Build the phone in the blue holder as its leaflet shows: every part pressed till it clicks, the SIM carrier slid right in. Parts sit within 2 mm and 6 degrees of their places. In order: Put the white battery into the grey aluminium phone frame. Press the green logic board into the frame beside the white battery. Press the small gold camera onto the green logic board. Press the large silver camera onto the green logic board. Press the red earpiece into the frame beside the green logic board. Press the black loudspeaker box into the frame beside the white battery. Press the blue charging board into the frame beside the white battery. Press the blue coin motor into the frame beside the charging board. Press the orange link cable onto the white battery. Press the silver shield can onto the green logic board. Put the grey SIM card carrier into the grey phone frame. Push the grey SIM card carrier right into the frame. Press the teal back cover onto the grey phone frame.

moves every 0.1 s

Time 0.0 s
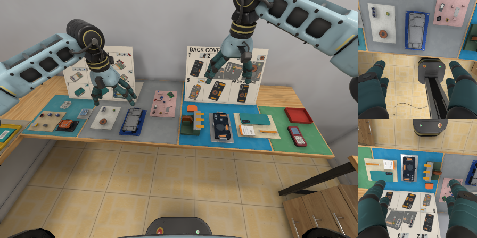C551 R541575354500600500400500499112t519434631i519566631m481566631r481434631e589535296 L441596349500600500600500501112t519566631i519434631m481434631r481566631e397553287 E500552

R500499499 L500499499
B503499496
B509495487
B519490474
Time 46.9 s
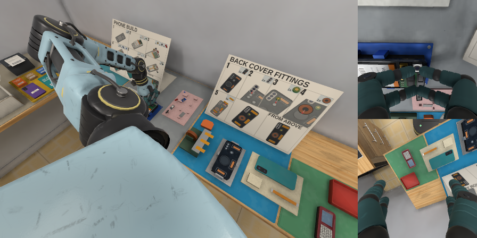C555 R627574263500600500446500584112t519434631i519566631m481566631r481434631e603534192 L463650380519598488555500584005t519510609i519489609m481494608r481506608e427546335 E558555

hold
Li500505497m500502499r500498499
Lt500497499i500504498m500501500r500499500
hold
Lt500498498i500503498
Lt500499499i500501499m500500499r500500499
Lt500501500i500499500m500499500r500501500
Lt500504500i500497500m500497500r500503500
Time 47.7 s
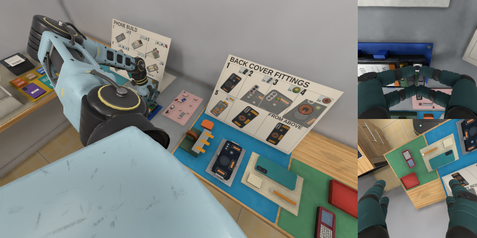C555 R627574263500600500446500584112t519434631i519566631m481566631r481434631e603534192 L463650380519597488555500584005t519510609i519489610m481493609r481507608e427546335 E558555

Lm500497500
Lt500502500i500498500m500495500r500504500
Lr500504500
Lr500503500
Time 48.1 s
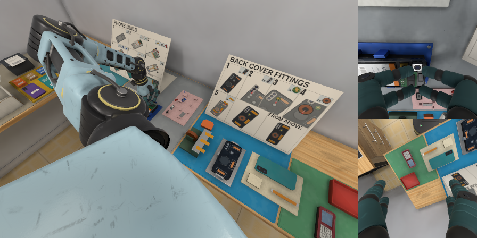C555 R627574263500600500446500584112t519434631i519566631m481566631r481434631e603534192 L463650380519597488555500584011t519514609i519487610m481489609r481510609e427546335 E558555

L500498498
L500494498
L500488499t500504500i500496500m500496500r500505500
L505479500500502500500
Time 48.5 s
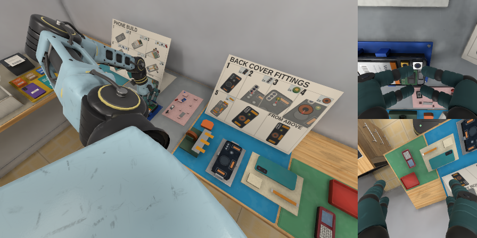C555 R627574263500600500446500584112t519434631i519566631m481566631r481434631e603534192 L463649380519597488555500584011t519513609i519487610m481487609r481513609e427545334 E558555

L512473501500505499500m500496500e494498494
L530476504499510498500
L546484507498515498500
L560492510498520498500
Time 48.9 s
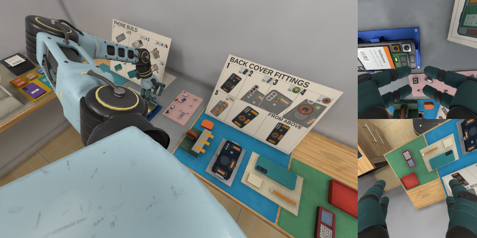C555 R627574263500600500446500584112t519434631i519566631m481566631r481434631e603534192 L472641382519597485563500577018t519517609i519483610m481483609r481517609e428546335 E558555

L566498510497522498500
L563505509498521497500
L554512507498517498500
L536520504499512498500
